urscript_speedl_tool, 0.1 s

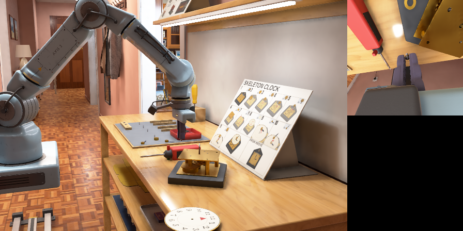R 23 276 1127, 0 100 1, 32 0 -95, 8. Base. Camera 387, 0 19 98, 100 0 0

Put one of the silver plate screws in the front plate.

speedl(in_tool([0.009, 0.088, 0.040, 0.00, 0.00, 0.00]), a=5)
rq_move(255)
set_base([0.000, 0.000, 0.00])
